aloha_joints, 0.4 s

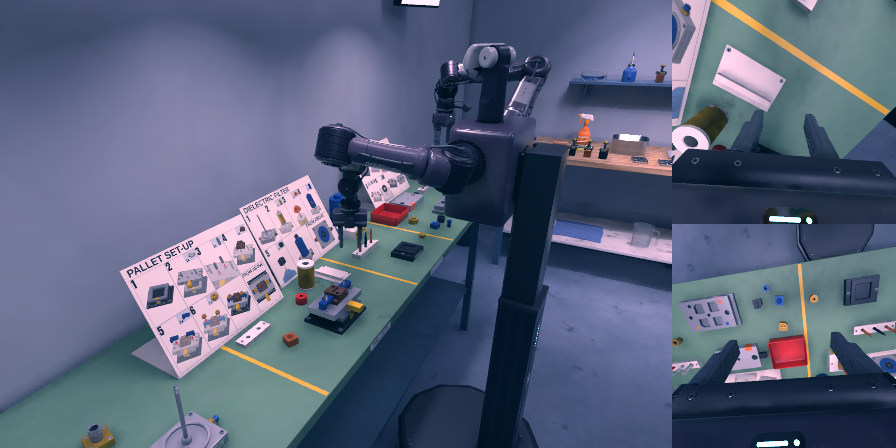R joints 14 130 3 121 -84 43 120, 335 -388 379, 0 0 -100, 0 100 0, 110. L joints 109 39 -121 114 -66 5 -78, 424 158 131, 0 0 -100, -87 -49 0, 48. Torso joints 836. Base. Camera -289 1263 766, 53 -75 -39, -82 -57 -2
[1.900, 0.672, -2.115, 1.998, -1.159, 0.093, -1.358, 0.44, 0.253, 2.274, 0.058, 2.116, -1.467, 0.759, 2.086, 1.00, 0.836, 0.000, 0.000, 0.000]

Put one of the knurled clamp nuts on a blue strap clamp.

[1.903, 0.676, -2.115, 2.005, -1.159, 0.091, -1.355, 0.44, 0.262, 2.273, 0.057, 2.122, -1.470, 0.760, 2.087, 1.00, 0.836, 0.035, -0.104, -0.160]
